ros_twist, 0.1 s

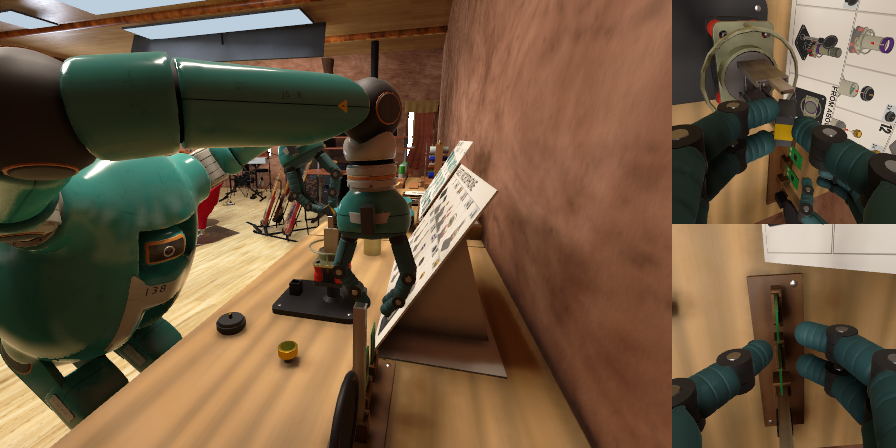R 617 -179 123, 6 0 -100, 100 -3 6, 14, tips 0 -16 146, 12 15 147, -12 15 147. L 498 16 209, 47 -10 -88, 88 0 47, 7, tips 0 13 145, 12 -11 147, -12 -12 146. Base. Camera 657 -566 328, -22 94 -26, 97 23 -1

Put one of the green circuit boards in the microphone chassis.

right_twist: {linear: {x: 0.000, y: 0.000, z: 0.000}, angular: {x: 0.00, y: 0.00, z: 0.00}}
right_gripper: {position: 0.014}
right_thumb: {thumb_x: 0.000, thumb_y: 0.000, thumb_z: 0.000}
right_index: {index_x: 0.000, index_y: 0.000, index_z: 0.000}
right_middle: {middle_x: 0.000, middle_y: 0.000, middle_z: 0.000}
left_twist: {linear: {x: 0.001, y: -0.001, z: -0.003}, angular: {x: 0.00, y: 0.00, z: 0.00}}
left_gripper: {position: 0.000}
left_thumb: {thumb_x: 0.000, thumb_y: 0.000, thumb_z: 0.000}
left_index: {index_x: 0.000, index_y: 0.000, index_z: 0.000}
left_middle: {middle_x: 0.000, middle_y: 0.000, middle_z: 0.000}
cmd_vel: {linear: {x: 0.000, y: 0.000}, angular: {z: 0.00}}
